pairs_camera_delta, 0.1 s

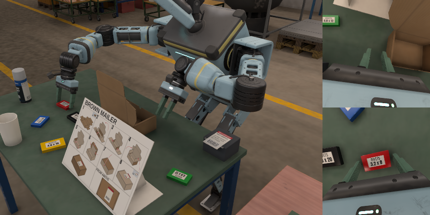R -467 -24 1456, -19 94 27, -79 -31 53, 90. L 3 26 1190, -46 89 2, -68 -37 63, 30. Base. Camera 727, 0 -87 -50

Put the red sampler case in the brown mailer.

R: position x=+0 y=+3 z=+2 rotation rx=-0.1 ry=+0.0 rz=+0.0 | L: position x=+0 y=+0 z=+0 | base forward=+0 left=+0 turn_left=+0.0
